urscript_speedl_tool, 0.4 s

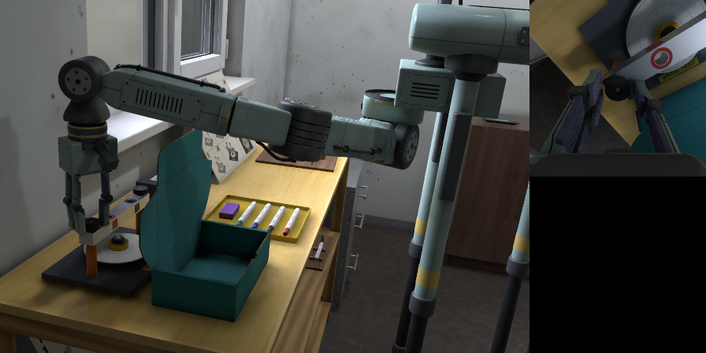R -279 392 872, 0 100 0, 73 0 68, 37. Base. Camera 521, 2 32 95, 100 -7 0

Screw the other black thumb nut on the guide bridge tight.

speedl(in_tool([0.000, 0.000, -0.001, 0.00, 0.00, -1.98]), a=5)
rq_move(176)
set_base([0.000, 0.000, 0.000])
